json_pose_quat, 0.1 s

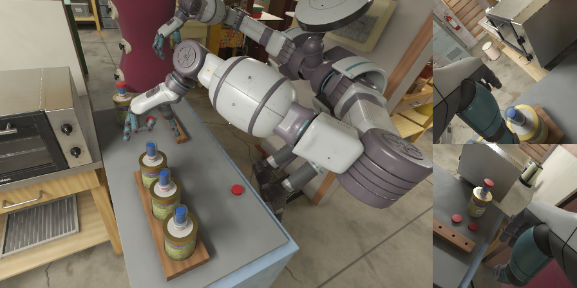R 659 -381 257, 1 -1 -100, 96 26 0, 47, tips 22 24 153, 34 91 155, 9 92 155. L 780 226 244, 0 1 -100, -100 -2 0, 84, tips 22 14 152, 22 -127 153, 8 -54 93. Camera 783 772 673, -27 -71 -64, -96 27 11
{"right": {"position": [0.659, -0.381, 0.257], "rotation": [0.005, 0.607, 0.795, -0.001], "gripper": 0.047, "thumb": [0.022, 0.024, 0.153], "index": [0.034, 0.091, 0.155], "middle": [0.009, 0.092, 0.155]}, "left": {"position": [0.780, 0.226, 0.244], "rotation": [0.004, -0.713, 0.701, 0.002], "gripper": 0.084, "thumb": [0.022, 0.014, 0.152], "index": [0.022, -0.127, 0.153], "middle": [0.008, -0.054, 0.093]}}

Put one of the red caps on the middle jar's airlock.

{"right": {"position": [0.659, -0.382, 0.257]}, "left": {"position": [0.782, 0.205, 0.260], "rotation": [0.004, -0.704, 0.710, 0.002], "gripper": 0.070, "thumb": [0.022, 0.005, 0.153], "index": [0.022, -0.113, 0.154]}}
